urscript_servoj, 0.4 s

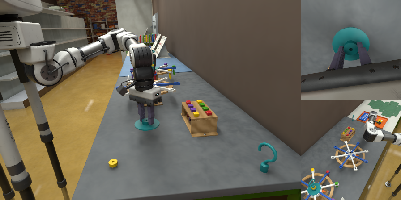R joints -35 104 90 124 79 82 56, 595 -185 89, 1 0 -100, -59 81 -1, 32. Torso joints 606. Base. Camera 497 -791 402, 18 92 -36, 98 -21 -6
servoj([-0.6111, 1.8183, 1.5738, 2.1599, 1.3705, 1.4278, 0.9719])
rq_move(181)
set_torso([0.606])
set_base([0.000, 0.000, 0.0000])

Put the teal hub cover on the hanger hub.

servoj([-0.9365, 1.8311, 1.4690, 2.1809, 1.3028, 1.5045, 1.2577])
rq_move(255)
set_base([0.000, 0.000, -0.0001])
